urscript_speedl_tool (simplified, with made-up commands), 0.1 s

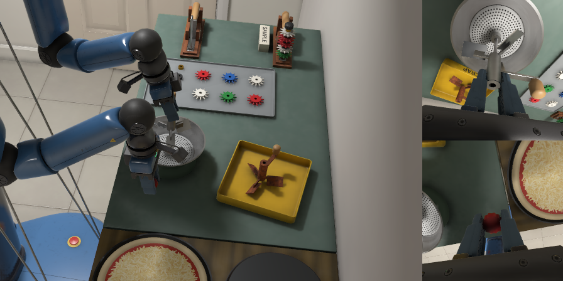R -73 1064 857, 12 99 1, -15 3 -99, 27. L -34 1034 1069, 29 96 2, -7 0 100, 22. Base. Camera 1217, 5 73 69, 100 -6 0

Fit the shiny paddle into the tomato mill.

right: speedl(in_tool([0.000, 0.000, 0.000, 0.00, 0.00, 0.00]), a=5)
right: rq_move(196)
left: speedl(in_tool([0.000, -0.002, 0.019, 0.00, 0.00, 0.00]), a=5)
left: rq_move(255)
set_base([0.000, 0.000, 0.00])
